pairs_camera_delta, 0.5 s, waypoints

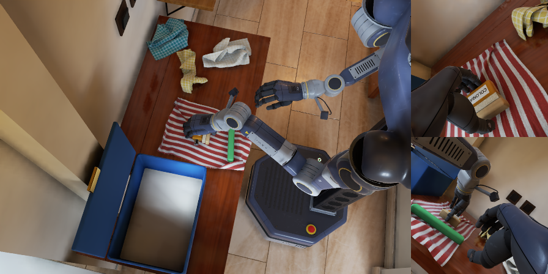R 206 -111 1271, -66 33 68, -75 -19 -63, 44, tips 15 18 124, 21 76 125, 4 76 125, -13 77 122, -28 79 109. L -13 -25 1316, -2 37 93, 97 21 -7, 71, tips 15 -4 125, 21 -90 125, 4 -90 125, -12 -90 122, -28 -92 108. Base. Camera 1233, 2 -37 -93

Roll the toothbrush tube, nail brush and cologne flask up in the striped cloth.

R: position x=+0 y=+0 z=+0 grip=+1 thumb thumb_x=+0 thumb_y=+0 thumb_z=+0 index index_x=+0 index_y=+0 index_z=+0 middle middle_x=+0 middle_y=+0 middle_z=+0 ring ring_x=+0 ring_y=+0 ring_z=+0 little little_x=+0 little_y=+0 little_z=+0 | L: position x=+1 y=-15 z=-37 grip=+1 thumb thumb_x=+0 thumb_y=+0 thumb_z=+0 index index_x=+0 index_y=+0 index_z=+0 middle middle_x=+0 middle_y=+0 middle_z=+0 ring ring_x=+0 ring_y=+0 ring_z=+0 little little_x=+0 little_y=-1 little_z=+0 | base forward=+0 left=+0 turn_left=+0.0
